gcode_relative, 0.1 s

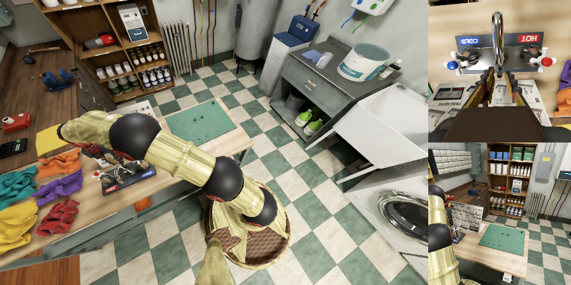R 520 548 132, -1 -1 -100, -7 100 -1, 26. Base. Camera 40 174 859, 46 -19 -86, -38 -93 1

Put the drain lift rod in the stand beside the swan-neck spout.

G91 G1 X0.0 Y0.2 Z22.5 A0.1 B-0.5 C0.0 S66.2
